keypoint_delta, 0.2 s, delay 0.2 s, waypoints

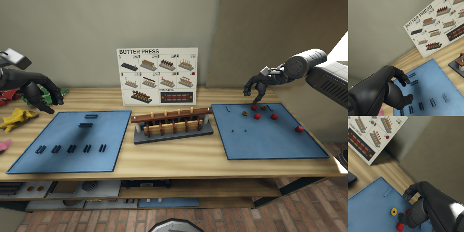R 348 368 473, 0 100 -1, -17 1 99, 42, tips 15 18 124, 23 76 126, 6 75 125, -10 40 66, -21 39 60. L -377 258 302, 0 100 0, 16 0 -99, 26, tips 15 -26 124, 24 -67 126, 7 -68 125, -10 -40 66, -21 -39 60. Base. Head 6 37. Camera 496, -1 72 70, 100 1 0

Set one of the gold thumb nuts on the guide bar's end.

R514572504500500500500500500t500500500i500500500m500499499r500500500l500500500 L499501500500499505502499496t500501500i500500500m500500500r500500500l500500499 B500500500 E499501
